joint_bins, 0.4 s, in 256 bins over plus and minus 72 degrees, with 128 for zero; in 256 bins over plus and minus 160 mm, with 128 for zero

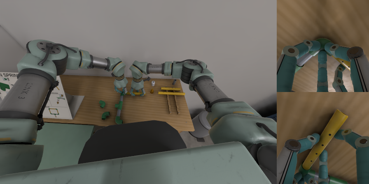R joints 78 17 -97 82 -129 93 50, 526 -55 21, 1 0 -100, -98 18 -1, 35, tips 0 -15 149, 28 15 148, -26 16 148. L joints 97 10 -127 80 -94 66 21, 540 57 38, 1 0 -100, 91 -42 0, 10, tips 0 13 146, 15 -6 146, -9 -6 146. Torso joints 374. Base. Head -7 53. Camera 97 -10 601, 60 -7 -80, -12 -99 0

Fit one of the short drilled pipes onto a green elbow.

128 128 128 128 128 127 128 37 128 115 137 131 145 131 124 144 131 128 128 128 128 128 128 128 0 128 128 128 128 128 128 128 128 128 128 128 128 128 128 128
